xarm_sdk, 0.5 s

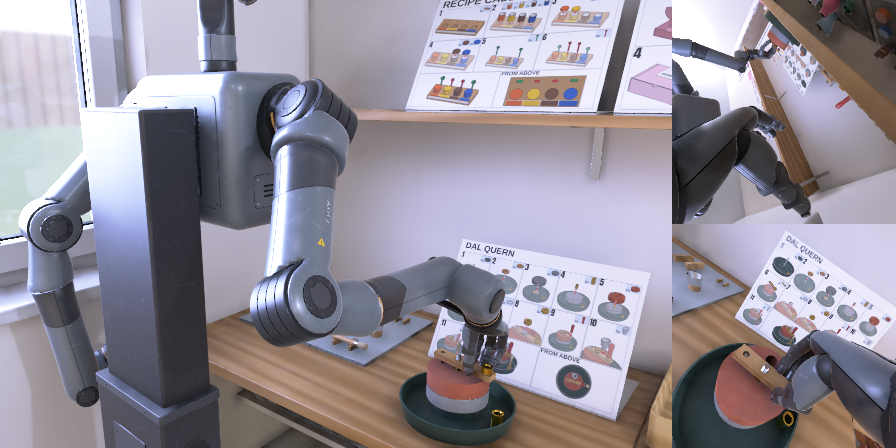R 342 -361 119, 2 14 -99, 100 7 3, 19, tips 17 27 124, 25 63 124, 6 61 125, -14 59 121. L 91 265 114, 88 34 32, -28 93 -22, 96, tips 17 13 122, 29 -106 123, 6 -107 125, -18 -107 121. Base. Camera -547 -792 614, 73 64 -23, 66 -75 0
right.set_servo_cartesian([342.3, -361.3, 118.7, 178.1, -8.0, 94.5])
right.set_gripper_position(166)
right.move_thumb(16.9, 26.9, 123.6)
right.move_index(25.0, 63.2, 124.3)
right.move_middle(5.6, 61.2, 124.8)
right.move_ring(-13.6, 58.6, 121.0)
left.set_servo_cartesian([91.0, 265.3, 113.7, -34.2, 67.1, -15.4])
left.set_gripper_position(850)
left.move_thumb(16.8, 12.6, 122.0)
left.move_index(29.1, -106.0, 123.5)
left.move_middle(5.6, -106.9, 124.6)
left.move_ring(-18.0, -107.0, 121.0)
base.move(0.0, 0.0, 0.0)

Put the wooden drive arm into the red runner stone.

right.set_servo_cartesian([342.9, -360.9, 114.5, 178.0, -7.9, 94.4])
right.set_gripper_position(33)
right.move_thumb(17.0, 46.9, 117.6)
right.move_index(24.0, 53.1, 121.2)
right.move_middle(5.6, 55.0, 122.6)
right.move_ring(-13.7, 54.3, 119.5)
left.set_servo_cartesian([91.0, 265.5, 113.6, -34.3, 67.1, -15.5])
left.move_index(29.1, -105.9, 123.5)
